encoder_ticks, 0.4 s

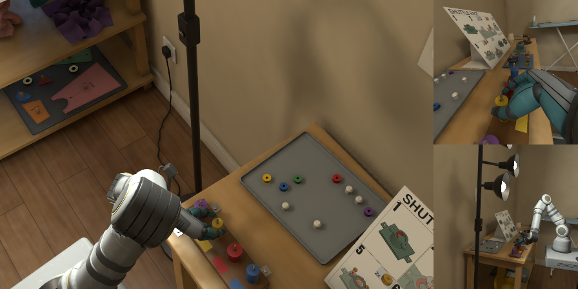R joints 22 34 57 139 87 -86 40, 407 18 77, 75 -14 -64, -18 -98 0, 19, tips 13 17 105, 13 61 106, 5 36 62. Torso joints 468. Base. Camera 33 -413 1214, 37 43 -83, 76 -66 0
2303,2438,2698,3633,3033,1071,2508,19,13,17,105,13,61,106,5,36,62,468,0,0,2048

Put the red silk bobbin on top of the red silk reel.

2335,2439,2664,3497,3005,1111,2373,19,12,17,105,13,61,105,5,37,61,468,0,0,2048
